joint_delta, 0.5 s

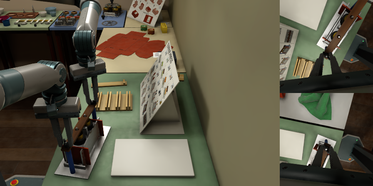R joints 84 42 -110 119 -106 71 -15, 495 -200 158, 0 0 -100, -100 -9 0, 22. L joints 80 22 -102 105 76 -77 28, 531 49 158, -1 0 -100, -84 -54 0, 22. Torso joints 925. Base. Camera 780 -819 758, -5 84 -54, 100 5 -1

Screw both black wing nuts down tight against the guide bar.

R478503529499495524747499 L529492460500516533026499 B500500500
